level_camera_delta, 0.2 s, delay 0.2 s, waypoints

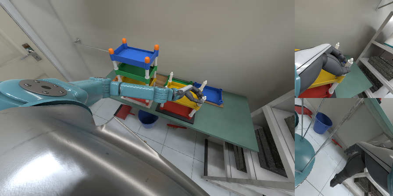R 232 859 -140, 6 100 1, 27 -2 96, 96, tips 15 -12 123, 21 106 124, 4 106 125. L 276 411 299, 83 37 -41, -46 4 -89, 11, tips 15 -32 124, 21 -59 125, 4 -56 125. Base. Head 38 53. Camera 1459, 0 80 60, 100 0 0

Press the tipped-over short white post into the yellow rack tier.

R500500500500500501500t500500500i500500500 L500503500500500501489t500489497i499507497m501505497 B500500500
